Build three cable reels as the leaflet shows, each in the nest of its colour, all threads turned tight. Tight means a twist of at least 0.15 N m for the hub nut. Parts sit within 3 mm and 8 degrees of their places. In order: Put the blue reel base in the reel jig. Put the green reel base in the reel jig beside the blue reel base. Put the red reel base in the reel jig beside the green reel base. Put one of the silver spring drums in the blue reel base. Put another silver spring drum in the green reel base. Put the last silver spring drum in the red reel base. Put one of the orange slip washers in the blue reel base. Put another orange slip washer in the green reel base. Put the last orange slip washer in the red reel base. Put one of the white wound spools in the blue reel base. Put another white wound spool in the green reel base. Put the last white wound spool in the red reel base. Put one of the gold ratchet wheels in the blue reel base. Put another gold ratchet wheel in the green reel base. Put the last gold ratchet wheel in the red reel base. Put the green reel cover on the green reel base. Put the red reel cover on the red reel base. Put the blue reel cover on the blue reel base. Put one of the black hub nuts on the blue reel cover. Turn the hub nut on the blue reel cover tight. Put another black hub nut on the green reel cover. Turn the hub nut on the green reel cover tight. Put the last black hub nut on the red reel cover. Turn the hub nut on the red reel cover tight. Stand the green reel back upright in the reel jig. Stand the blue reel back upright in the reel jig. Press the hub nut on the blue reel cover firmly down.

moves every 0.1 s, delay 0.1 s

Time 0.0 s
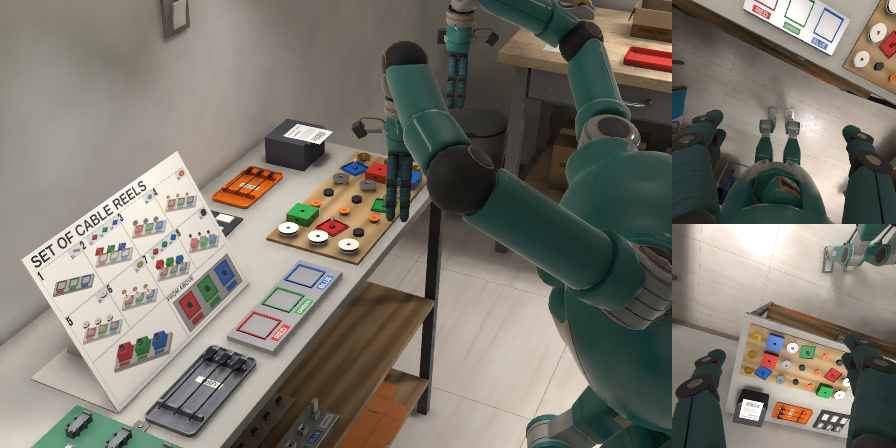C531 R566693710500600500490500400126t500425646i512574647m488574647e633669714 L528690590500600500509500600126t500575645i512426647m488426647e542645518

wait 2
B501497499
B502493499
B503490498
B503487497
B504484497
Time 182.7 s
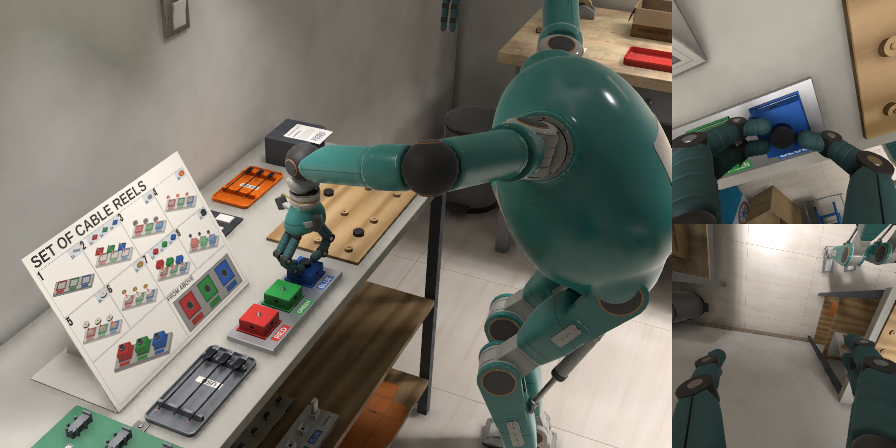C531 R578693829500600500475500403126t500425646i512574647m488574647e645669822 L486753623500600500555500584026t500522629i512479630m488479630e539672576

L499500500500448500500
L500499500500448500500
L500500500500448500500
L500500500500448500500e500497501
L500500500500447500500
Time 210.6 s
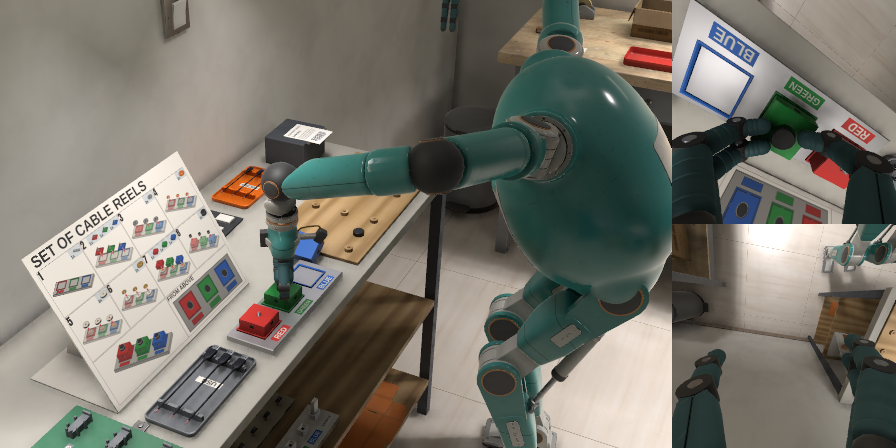C531 R578693829500600500475500403126t500425646i512574647m488574647e645669822 L476752603500600500536500407024t500521629i512480631m488480630e541670574

L500499501500451500500i500505499e500496502
L500500500500469500500t500502500i500505500m500499500
Lt500500499i500501499m500501499
L500500500500498500500t500498498i500501499m500503498
hold
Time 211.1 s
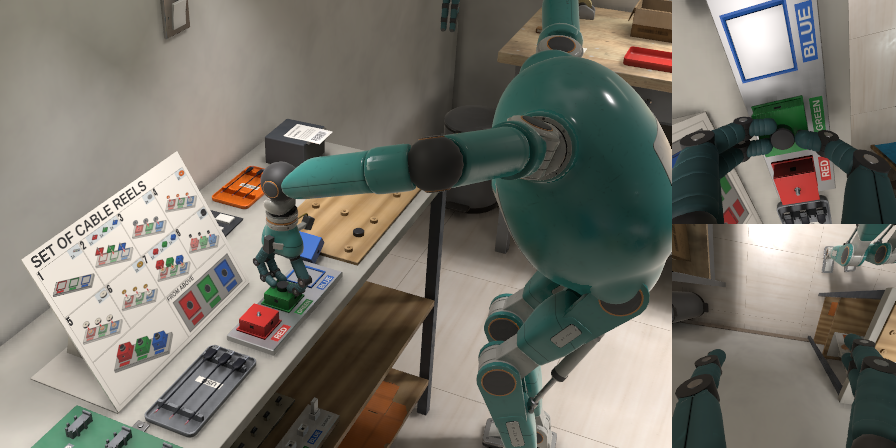C531 R578693829500600500475500403126t500425646i512574647m488574647e645669822 L476752603500600500574500433019t500519629i512485631m488482631e540669575

Lt500498499
L500500500500504500500i500501499
L500500499500522500500
L500501499500541500500t500497499i500502499m500503499
L500501499500550500500
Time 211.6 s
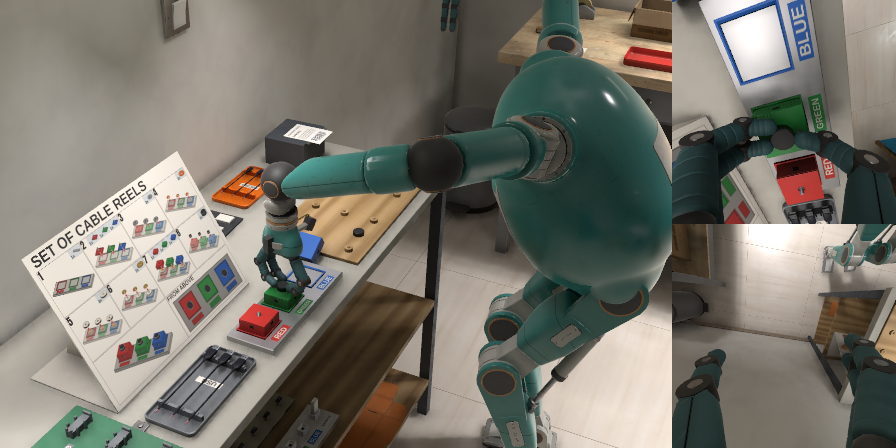C531 R578693829499600500475500403126t500425646i512574647m488574647e645669822 L476752603500600500558500418018t500518629i512485630m488483630e541670575

L500501499500552500500
L500501500500552500500m500504499e500500500
L500501500500553500500i500502500
L500501500500553500500
L500501500500552500500t500496499
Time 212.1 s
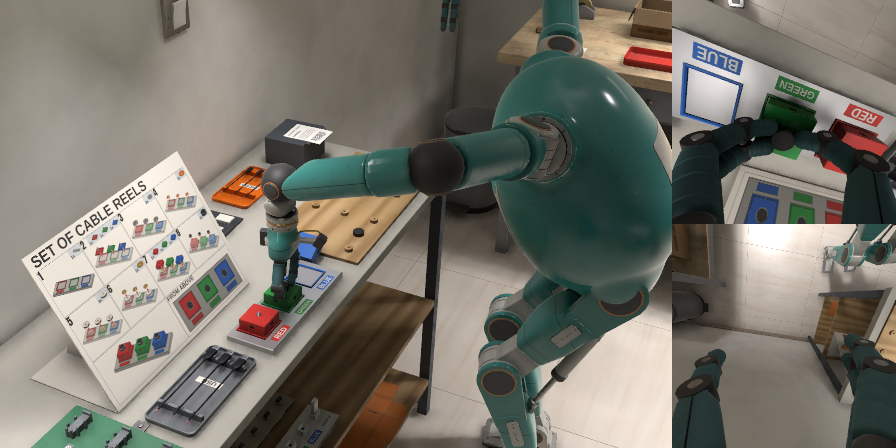C531 R578693829500600500475500403126t500425646i512574647m488574647e645669822 L476753602500600500457500410017t500518629i512486630m488483630e541671574

L500501500499552500500i500502499
L500501501499553500500t500495498e498499502
L500501501500553499500
L500501501500552500500
L500501501500552500500
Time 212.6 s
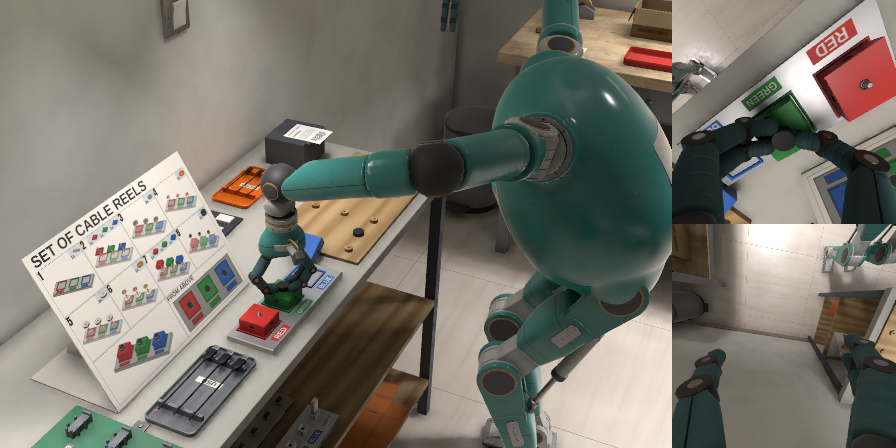C531 R578693829500600500475500403126t500425646i512574647m488574647e645669822 L476753602500600500401500485016t500518629i512486630m488484630e541672574

L500501502499553500500
L500501502499553500500e499499501
L501501502500553500500
L501501502500553500500
L501502501500552500500
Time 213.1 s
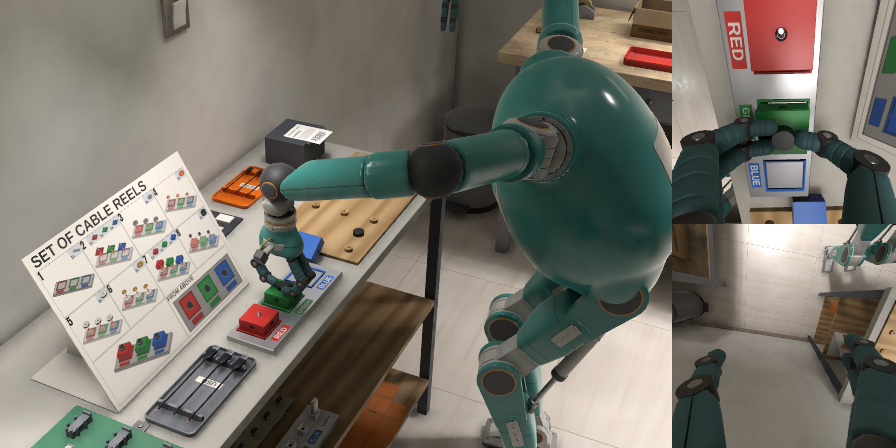C531 R578693829499600500475500403126t500425646i512574647m488574647e645669822 L475752602500600500425500567016t500518629i512486629m488483630e541672574

L502502501500552499500
L502502501500553499500e501499500
L502501501500553500500
L503501501500552500500
L503502500499552500500
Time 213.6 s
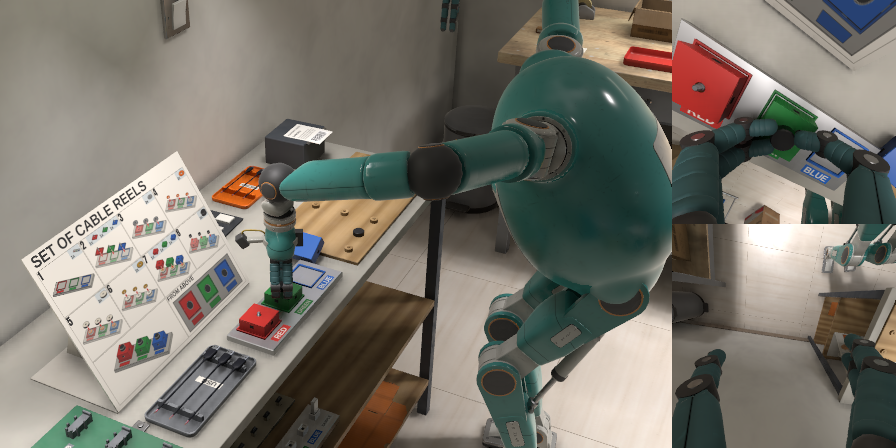C531 R578693829500600500475500403126t500425646i512574647m488574647e645669822 L475752603500600500523500597016t500518628i512485630m488483630e541673574

L502502500499553500500
L502502500500553499500e501499500
L502501499500552499500
L502501499500552500500
L502501499500552500500t500497499i500502500
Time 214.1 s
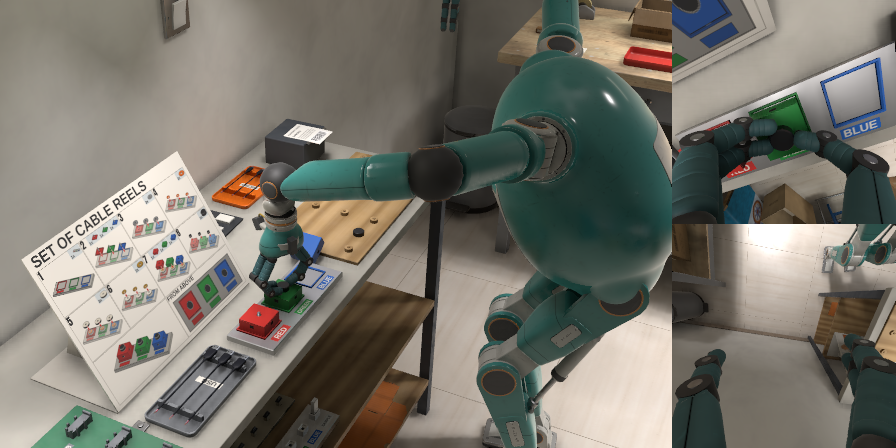C531 R578693829500600500475500403126t500425646i512574647m488574647e645669822 L476753603500600500593500536016t500517628i512485630m488483630e541673573

L502501499499552500500t500499500i500501500m500501500
L501501498499549500500t500501500i500499500m500499500
L501501499500531500500t500503500i500498500m500498500
L500501499500511500500t500504500i500497500m500497500
hold
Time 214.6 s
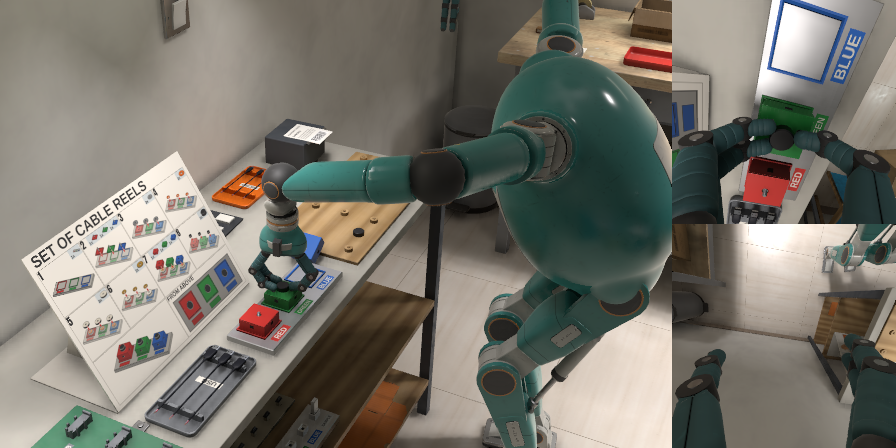C531 R578693829499600500475500403126t500425646i512574647m488574647e645669822 L476753603500600500596500471020t500519629i512483630m488481631e541674573

Lt500501500i500498500
L500500500500496500500e499496502
L500500500500479500500
L499500501501459500500m500499500
L499500500501450500500i500499500
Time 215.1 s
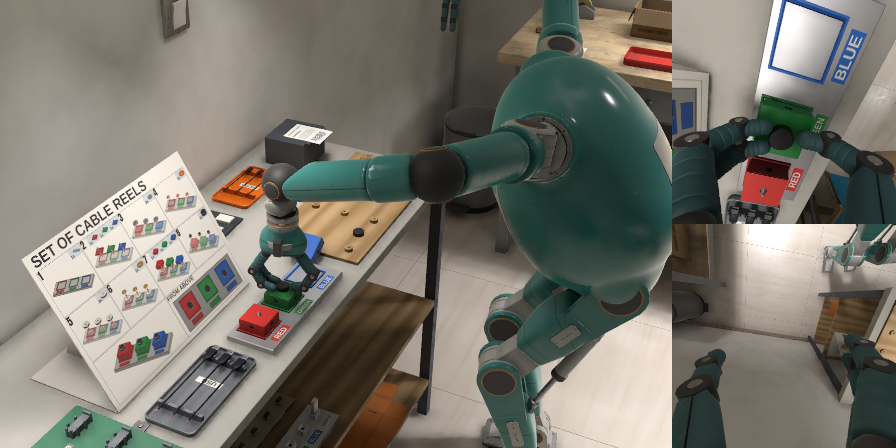C531 R578693829499600500475500403126t500425646i512574647m488574647e645669822 L476753603500600500600500492024t500521629i512481630m488479630e541673573

L500500500500448500500
L500500500500447500500
L499500500500448500500m500501500e499497502
L499500500500448500500
L499500500500448500500
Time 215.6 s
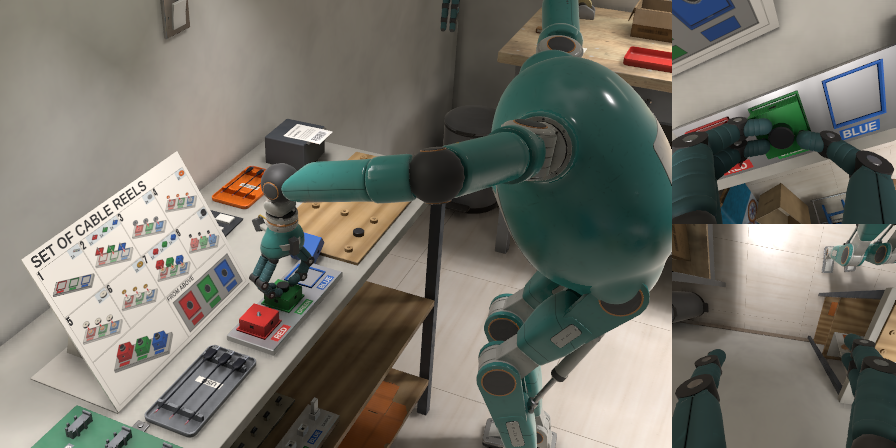C531 R578693829500600500475500403126t500425646i512574647m488574647e645669822 L476753603500600500563500577024t500521629i512480630m488479630e541673574

L500500500500448500500i500499500
L500500500500448500500
L500500500500448500500t500501500e500497501
L499500500500447500500t500501501
L499499500500447501500
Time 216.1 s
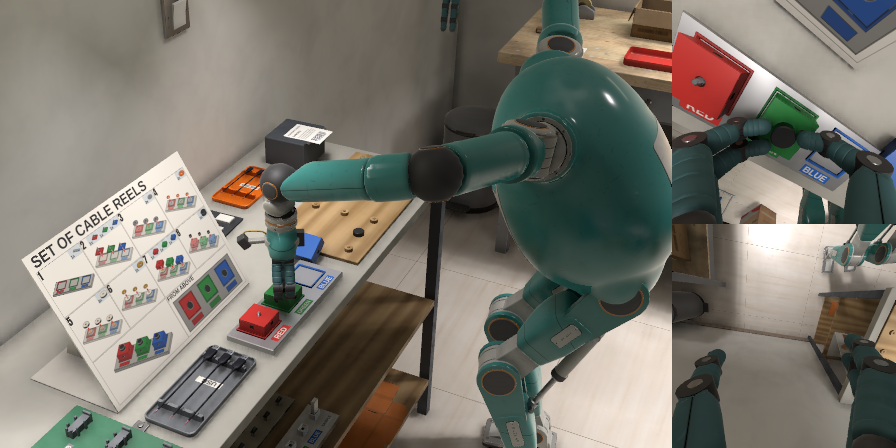C531 R578693829499600500475500403126t500425646i512574647m488574647e645669822 L476753603500600500462500593025t500522629i512480630m488480630e540672574

L500500499500448500500
L501500499501448500500e500497501
L500500500500448500500
L500499500500448500500
L500500500500448500500
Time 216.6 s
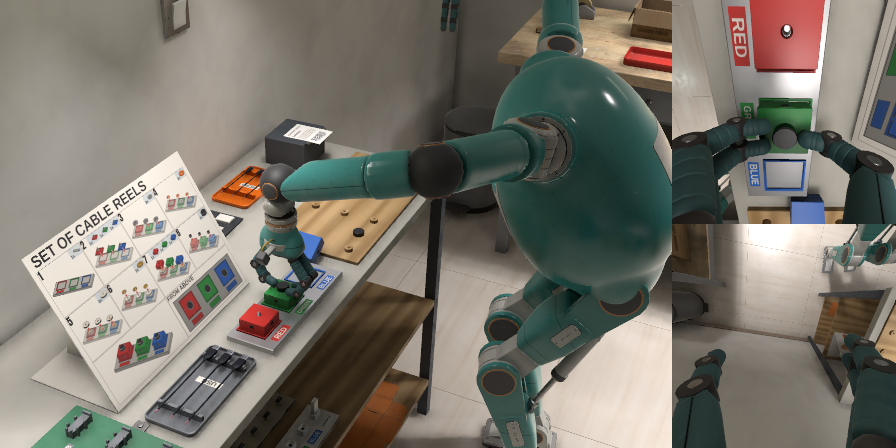C531 R578693829500600500475500403126t500425646i512574647m488574647e645669822 L476753603500600500405500531025t500522630i512480630m488480630e540672574

L500500499500448501500
L500500500500448500500e500497501
L501500500500448500500
L500500500500448500500
L501500499500448500500
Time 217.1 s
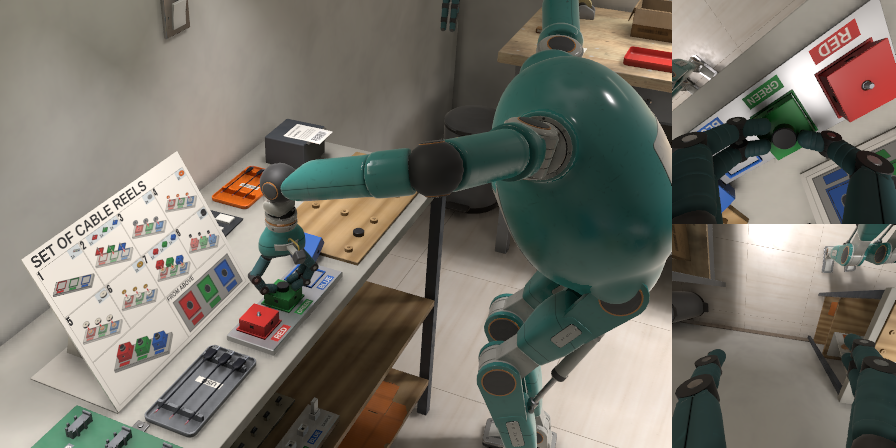C531 R578693829499600500475500403126t500425646i512574647m488574647e645669822 L476752603500600500421500439025t500522630i512480630m488480630e541671574

L500499500500447500500
L500500500500447500500e500496502
L500500500500448500500
L501499501500448500500
L501500500500448500500t500495500i500504500m500504500
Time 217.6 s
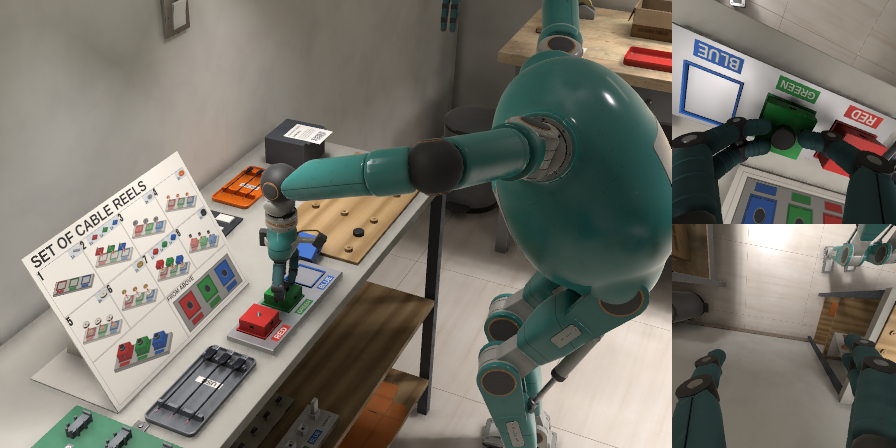C531 R578693829500600500475500403126t500425646i512574647m488574647e645669822 L476752603500600500516500401025t500522630i512480630m488480630e541670575

L501500500500448501500
L500500500500451501500t500495500i500505500m500505500e500497501
L500500500501469500500t500501500i500505500m500499500
Li500502501m500501500
L500500500500498500500t500499499i500500499m500502499
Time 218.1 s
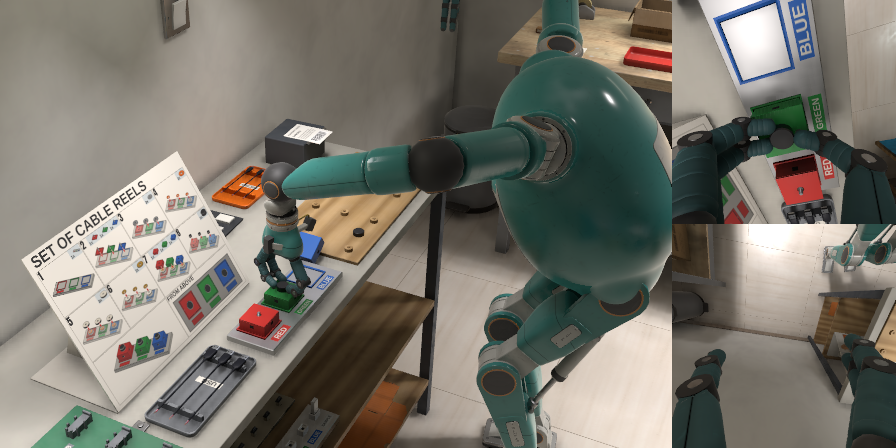C531 R578693829499600500475500403126t500425646i512574647m488574647e645669822 L476752603500600500573500432019t500519630i512485631m488481631e541670575

Lt500497498i500501499m500504499
Lt500498499i500500499m500503499
L500500500500504500500t500498499
L500501499500522500500t500498499i500501500
L500501499500541500500m500503499
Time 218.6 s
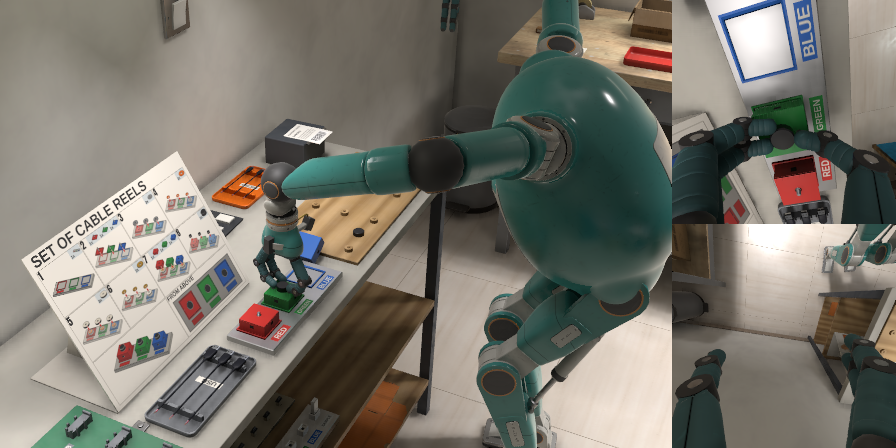C531 R578693829500600500475500403126t500425646i512574647m488574647e645669822 L476752603500600500569500428018t500518629i512484630m488482631e541670575

L500501499500550500500t500497499i500503499m500504499
L500501500500552500500
L500501500500552500500t500496499e499499501
L500501499499552500500
L500501500499553500500m500504498
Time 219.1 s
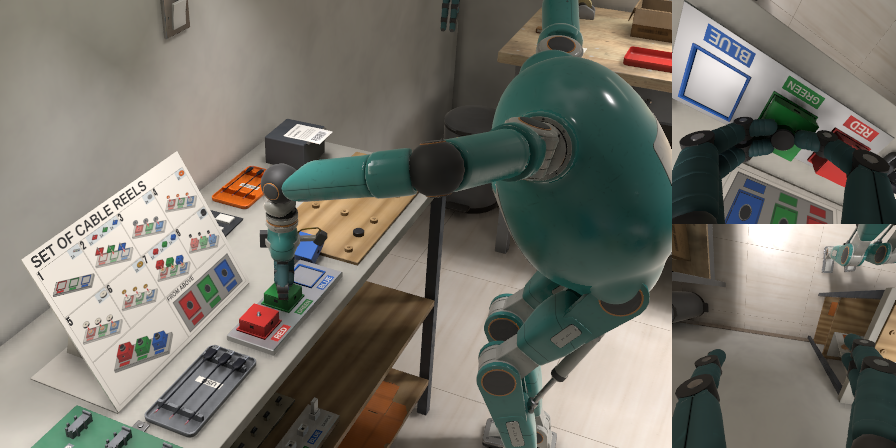C531 R578693829499600500475500403126t500425646i512574647m488574647e645669822 L476753602500600500484500401017t500518629i512485630m488483631e541670574

L500501500500553500500
L500501500500552499500
L500501500499552500500t500495498
L500501501499553500500i500503499m500504498e500498501
L500501501500553500500
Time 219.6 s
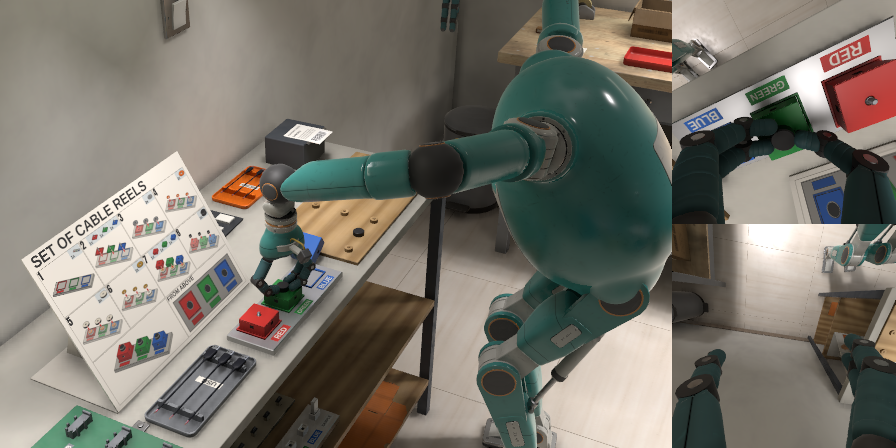C531 R578693829500600500475500403126t500425646i512574647m488574647e645669822 L476753602500600500406500467016t500518629i512486630m488484630e541671574

L500501501500552500500
L500501501500552500500
L500501501500552500500
L501501501500552500500
L501501501499553500500e499499501
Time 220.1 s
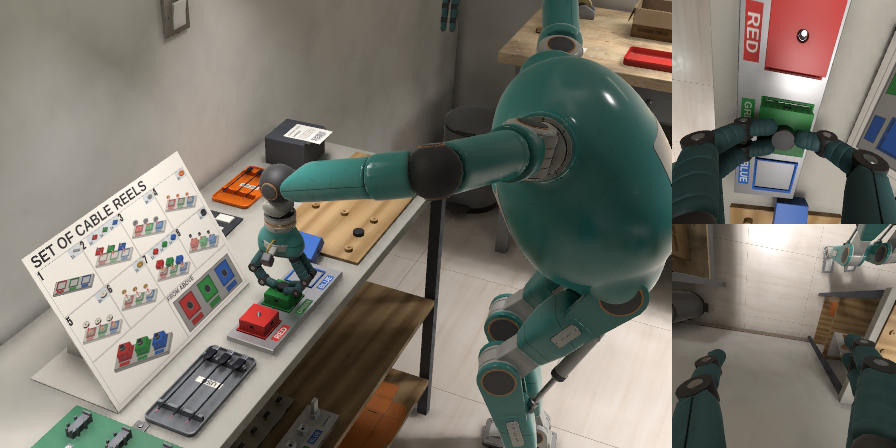C531 R578693829500600500475500403126t500425646i512574647m488574647e645669822 L475753602500600500419500559016t500518629i512485630m488484630e541673574

L501501501499553500500
L501501501500552500500
L502501501500552500500
L502501501500552500500
L502502501500553499500e501499500
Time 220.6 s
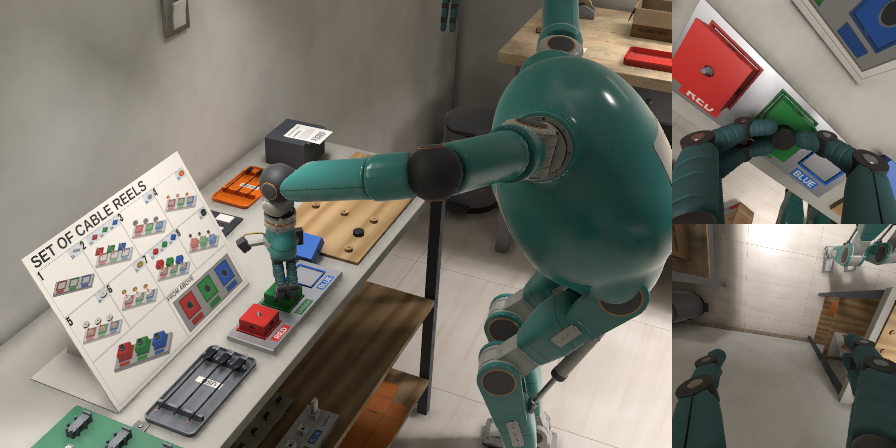C531 R578693829500600500475500403126t500425646i512574647m488574647e645669822 L475753603499600500504500600016t500518629i512485630m488483630e541673574

L502502500500553499500
L502501500500552500500
L502501500500552500500
L502501499499552500500
L502501499499552500500e500499500
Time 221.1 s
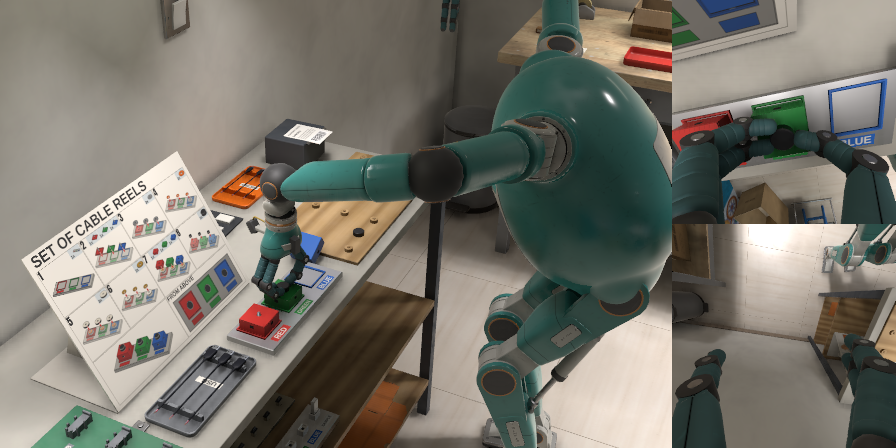C531 R578693829500600500475500403126t500425646i512574647m488574647e645669822 L475753603500600500579500561016t500518629i512485630m488483630e541674573

L502502499500552499500t500497498i500503499m500504499
L501502499500553499500t500499500i500501500m500501500
L501501499500549500500t500501500i500499500m500499500
L501501499500531500500t500502500i500498500m500498500
Lt500504500i500496500m500497500
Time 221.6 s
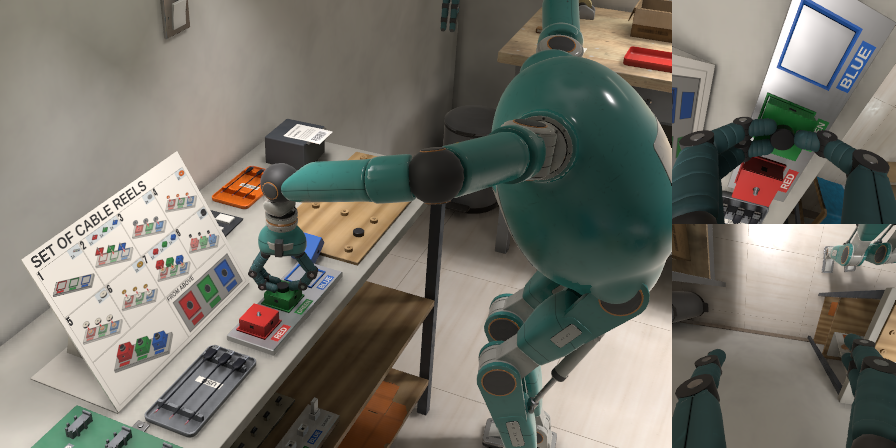C531 R578693829499600500475500403126t500425646i512574647m488574647e645669822 L476753603500600500597500474018t500518629i512484630m488482630e541674573

Li500497500m500497500
hold
L500501500500496500500m500498500
L499501500500479500500i500498500
L499501500500460500500t500501501e499497502
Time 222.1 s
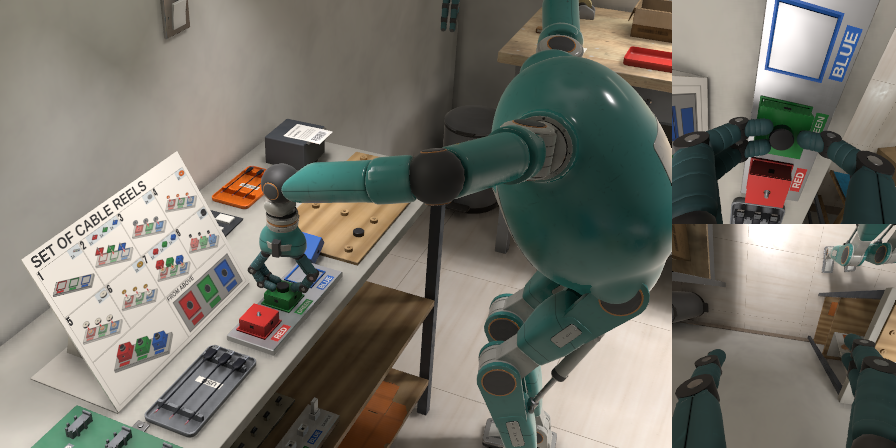C531 R578693829499600500475500403126t500425646i512574647m488574647e645669822 L476753603500600500597500476024t500522629i512481630m488479630e541674573

L499501500500450500500
L499500500500448500500t500501501i500499501m500499501
L499501500500448500500i500500501
L499501501500448500500m500501500
L500501500500449500500i500501500e500497501
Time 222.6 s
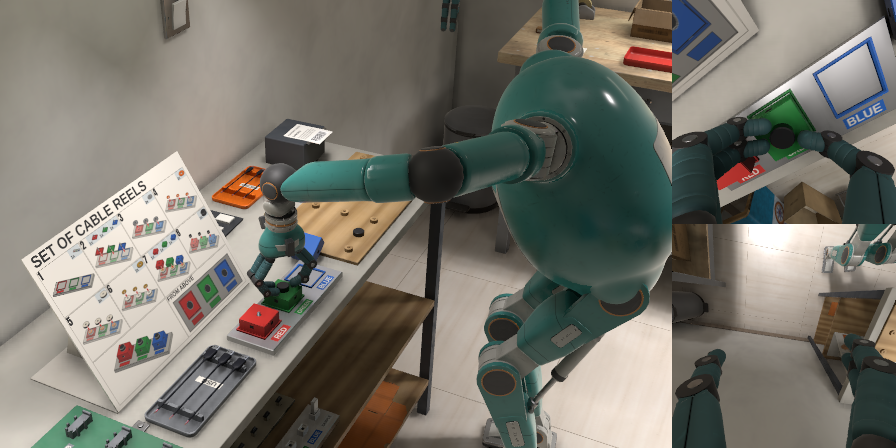C531 R578693829499600500475500403126t500425646i512574647m488574647e645669822 L476753603500600500572500570026t500522629i512480630m488479630e541674574

L500501500500449500500
L499500500500449500500m500501500
L499500499500449500500
L499500499500449501500
L500500499500449501500e500497501
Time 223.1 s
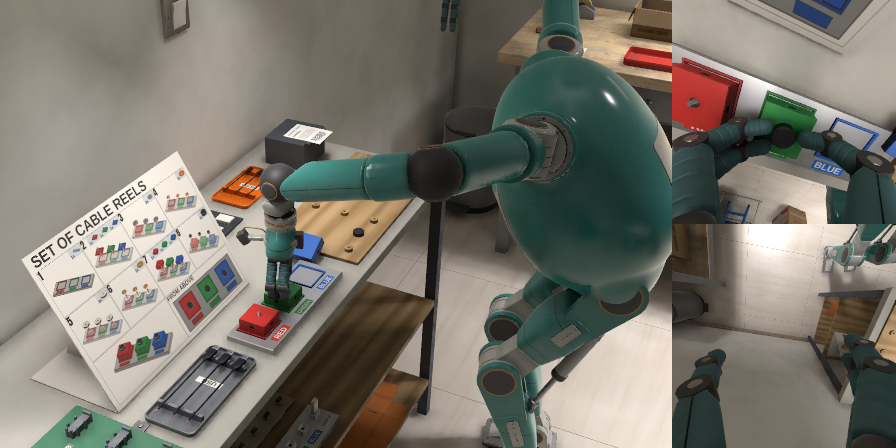C531 R578693829500600500475500403126t500425646i512574647m488574647e645669822 L475753603500600500495500600025t500522629i512481630m488480630e541673574

L500500500500449500500
L500500500500448500500
L500500499500448500500t500499500
L500500499500449500500
L500500499500449500500e500497501
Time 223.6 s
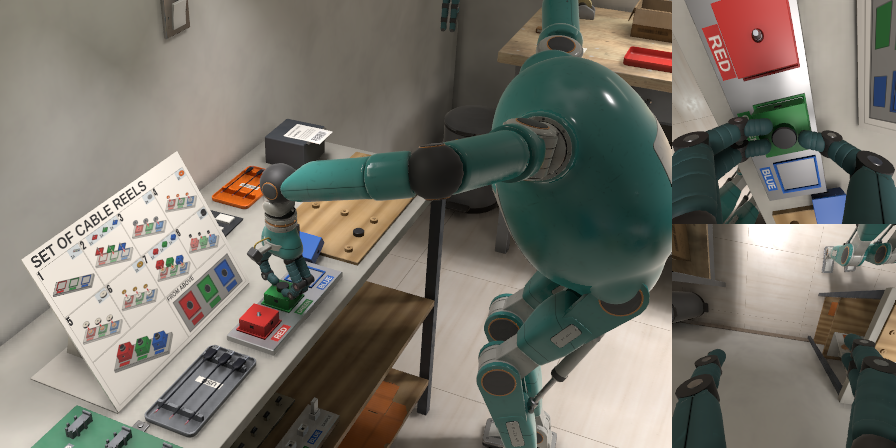C531 R578693829500600500475500403126t500425646i512574647m488574647e645669822 L476753602500600500415500553025t500522629i512481630m488480630e541672574

L500500500500449500500
L500500500500449500500
L501500499500449500500i500499500
L501500499500449500500
L501500500500449500500m500499500e501496501
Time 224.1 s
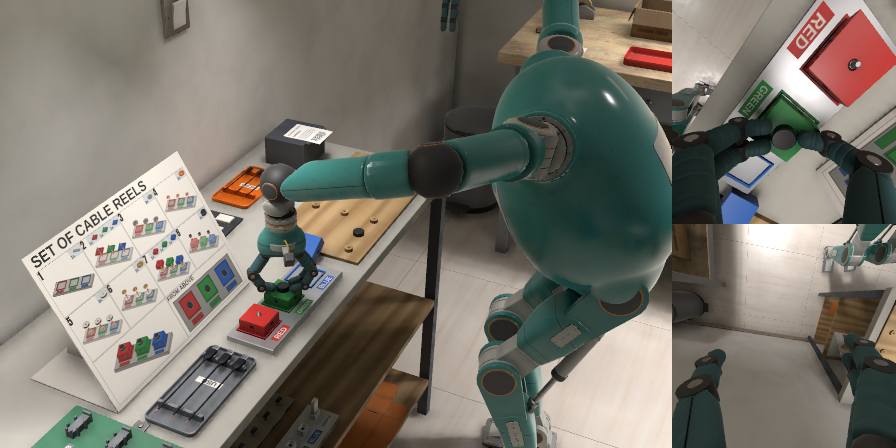C531 R578693829500600500475500403126t500425646i512574647m488574647e645669822 L476753602500600500408500462024t500522629i512481630m488480630e541672574

L501500501500449501500i500499500
L500499501500449501500t500496500i500504500m500504500
L500500500501448500500t500495500
L500500500501452500500t500495500i500505500
L501500500500470500500t500501500i500505501m500499501
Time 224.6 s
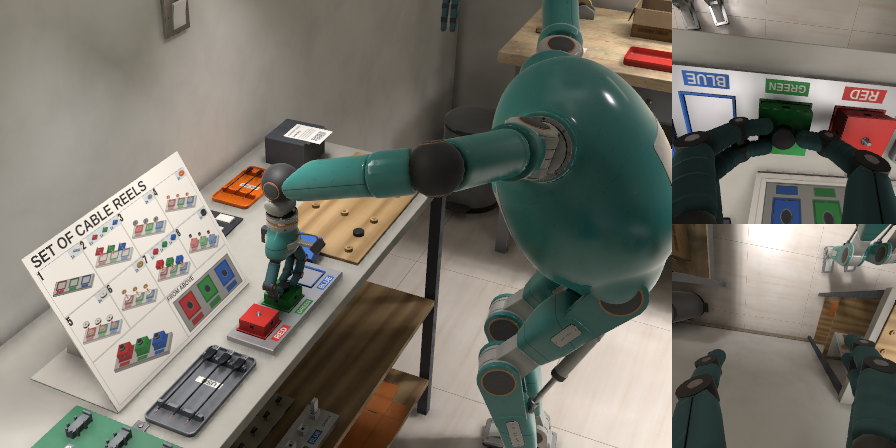C531 R578693829500600500475500403126t500425646i512574647m488574647e645669822 L476753602500600500477500403019t500519630i512483630m488482630e541671574

L501500500500489500500t500501499i500499500m500501500
Lt500498498i500500499m500503499
Lt500496498i500501498m500504498
L500500500500503500500t500495498i500503498m500505498
L500500500500520500500t500492496i500505497m500507496e499497502
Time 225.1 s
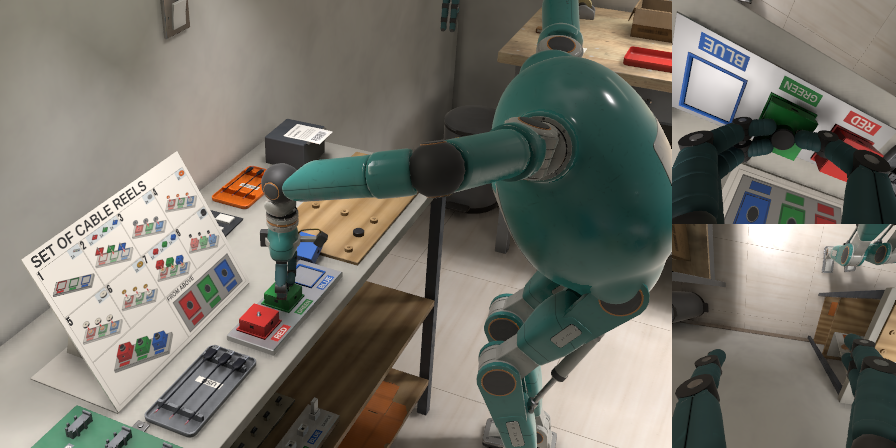C531 R578693829500600500475500403126t500425646i512574647m488574647e645669822 L476753602500600500494500400017t500518629i512485630m488483630e541671574

L500501500500539500500t500490495i500507497m500509496
L500501500499547500500t500489494i500508496m500510495
L500501500499548500500t500488494i500509496m500511495
L500502500500548499500t500487492i500510495m500512494
L500502500500549499500t500485491i500511494m500514493
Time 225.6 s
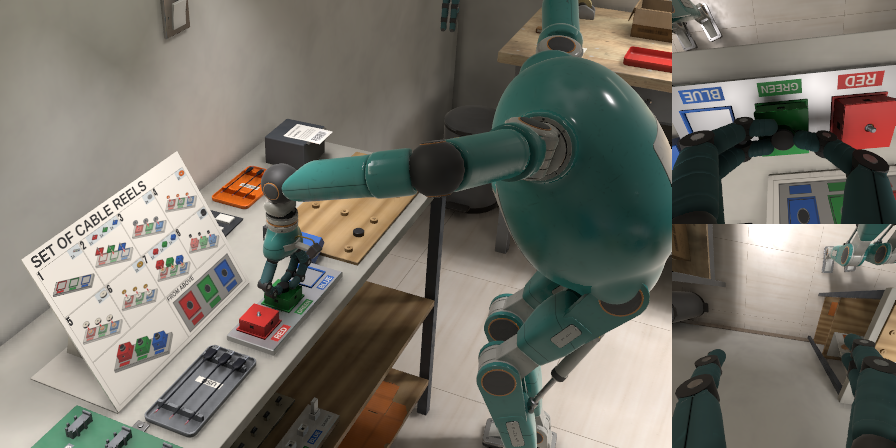C531 R578693829499600500475500403126t500425646i512574647m488574647e645669822 L476753602500600500423500436016t500518629i512486629m488483630e541672574

L500502500500549500500t500484490i500512493m500514492e499499501
L500502500500549500500
L500502500499548500500
L501502501499548500500
L501502501500549500500
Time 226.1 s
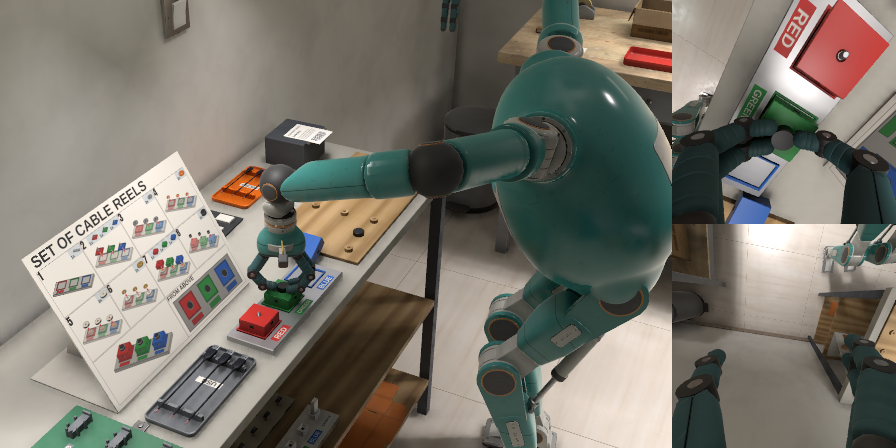C531 R578693829499600500475500403126t500425646i512574647m488574647e645669822 L475753602500600500401500512016t500517629i512486629m488483630e541672574

L501502501500549499500
L501502501500548499500
L501502500500547500500e499499501
L501502500500540500500
L502502500499532500500
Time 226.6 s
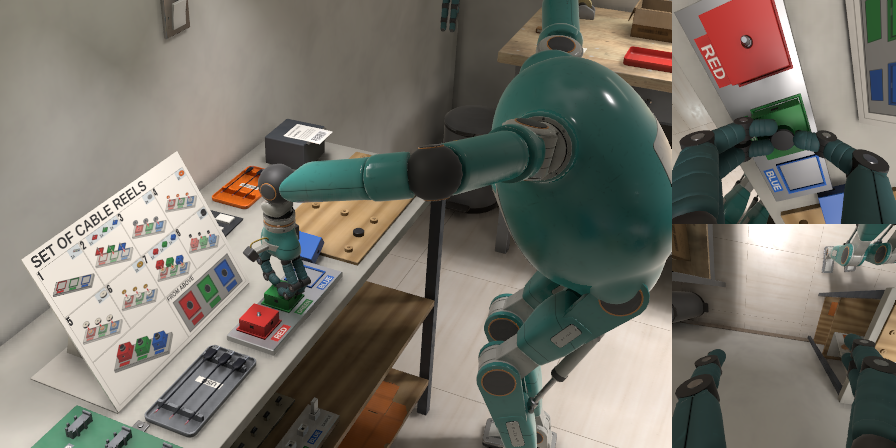C531 R578693829500600500475500403126t500425646i512574647m488574647e645669822 L475753602500600501446499584016t500517629i512486629m488483630e540672574

L502502500499528500500
L502502500500528500500
L502502500500528499500
L502502499500527499500
L502502499500527500500
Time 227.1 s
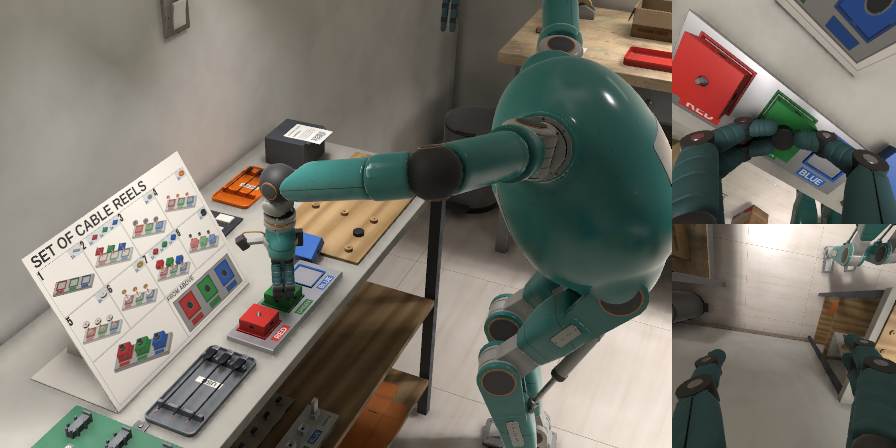C531 R578693829500600500475500403126t500425646i512574647m488574647e645669822 L475753603500600500496500600016t500517629i512486629m488483630e540673574

L502502499500526500500
L502502499499520500500
L501502499499513500500
L501502499500510499500
L500500500500500500500
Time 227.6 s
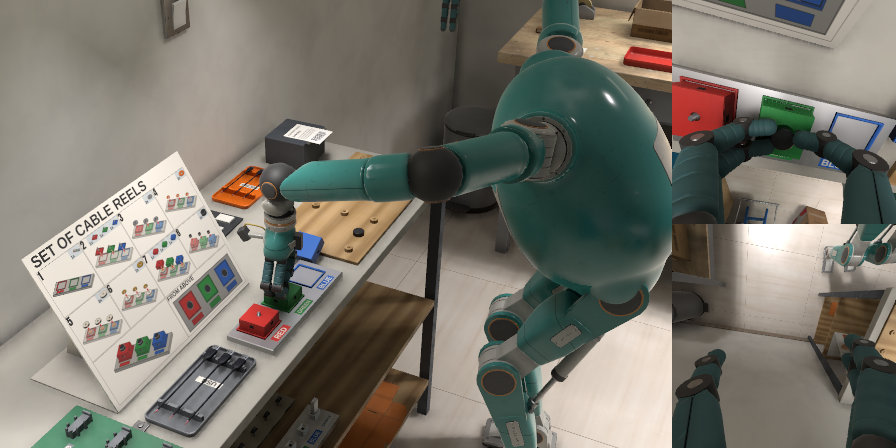C531 R578693829500600500475500403126t500425646i512574647m488574647e645669822 L475753603499600500531500595016t500517629i512485629m488483630e540674574

hold
hold
hold
hold
L500500500500499500500t500486492i500512494
Lt500494497i500506498m500506497
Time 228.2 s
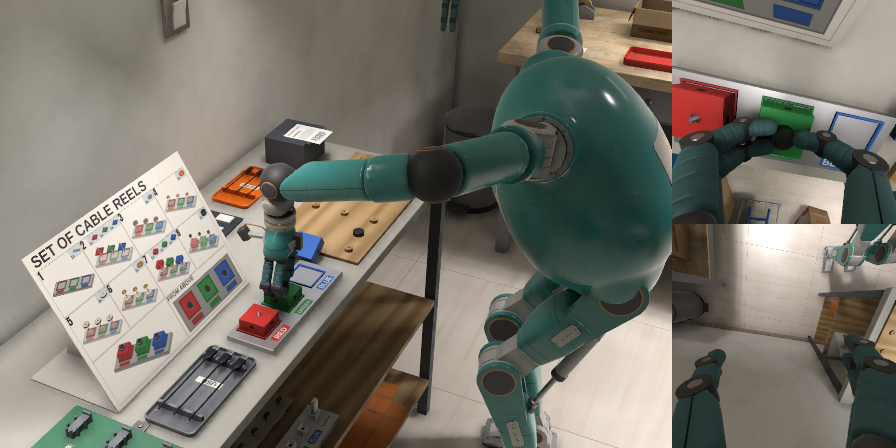C531 R578693829500600500475500403126t500425646i512574647m488574647e645669822 L475753603499600500529500596016t500517629i512485629m488483630e540674574

L500500500500499500500t500501500i500499500m500499500
L500499500500498500500t500502500i500498500m500498500
Lt500503500i500496500m500497500
Lt500504500i500496500m500496500
Li500496500
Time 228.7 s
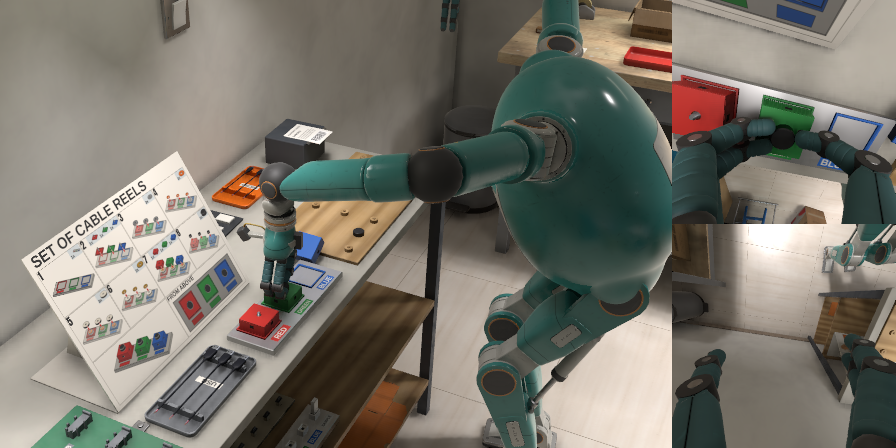C531 R578693829500600500475500403126t500425646i512574647m488574647e645669822 L475752603499600500527500596023t500521629i512482630m488479630e540674574

Li500497500m500498500
L501500501i500497501
L504495506500498500500
L508490513500495500500t500501501
L515491526500489500500
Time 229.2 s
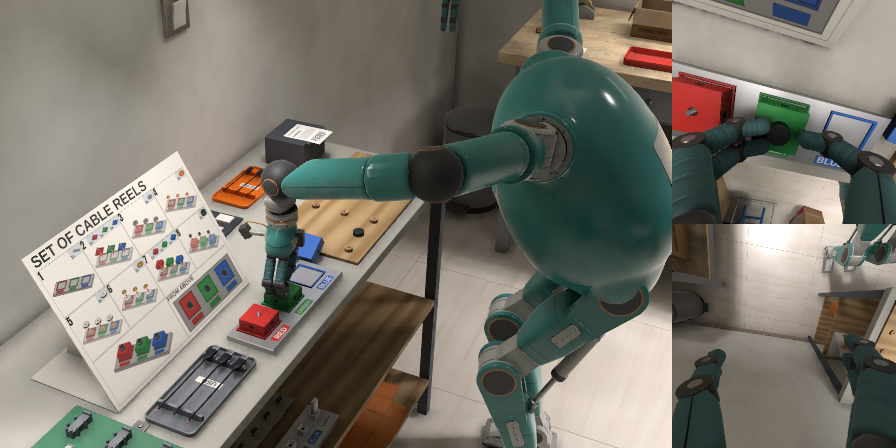C531 R578693829500600500475500403126t500425646i512574647m488574647e645669822 L477750606499600500523500597028t500523629i512478630m488478630e541673573

L523495538500485500500
L530501546501483499500
L536508549502481497500i500506501m500507498
L540513548502480495500i500517497m500503499e491496509
L541515547504479495500i500530493e489496512
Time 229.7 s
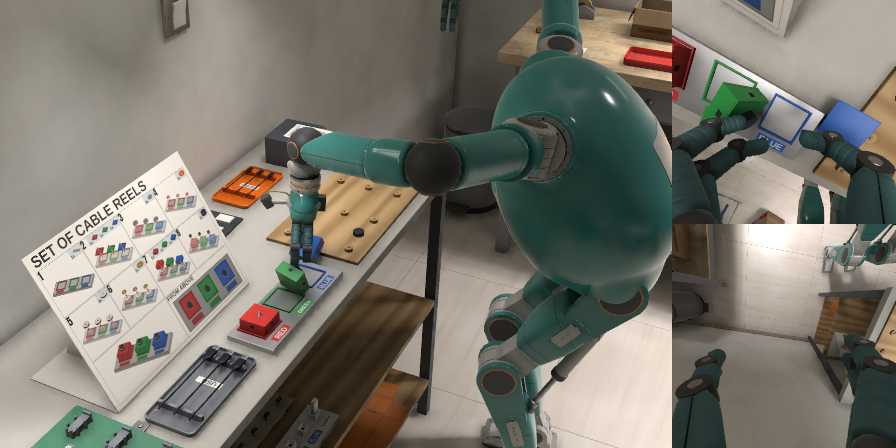C531 R578693829500600500475500403126t500425646i512574647m488574647e645669822 L488746628495600495495505600040t500524630i512454635m488478631e539670576

L538513548506478495500i500535491
L534513548507479495500i500534490
L534514550507480496500i500534489
L530507547505480498500i500513496
L528506544504482498500i500493503e482494527
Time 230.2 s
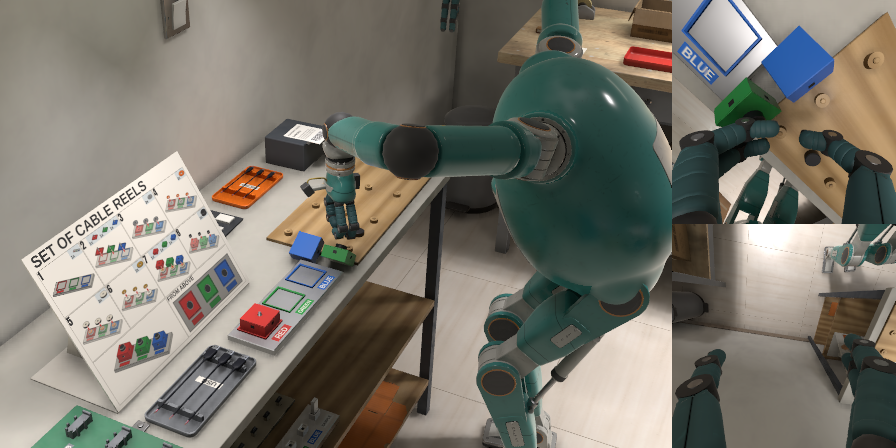C531 R578693829500600500475500403126t500425646i512574647m488574647e644669822 L507750656499600498456501590022t500523630i512491625m488478630e529668587

L524511538503484499500i500488505
L515515525501489499500i500489504
L508516513501495499500
L503510504501498500500
hold
